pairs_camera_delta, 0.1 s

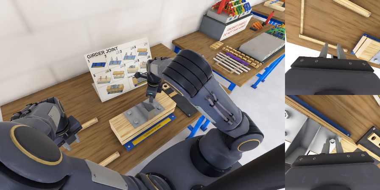R 52 20 838, -3 65 76, 28 -73 63, 18. L -277 192 600, -3 65 76, 62 -58 52, 29. Base. Camera 760, 3 -65 -76

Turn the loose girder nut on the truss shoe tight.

R: position x=+0 y=+1 z=+0 rotation rx=-0.1 ry=-0.3 rz=+0.3 grip=+15 | L: rotation rx=+0.0 ry=-0.1 rz=+0.1 | base forward=+0 left=+0 turn_left=+0.0
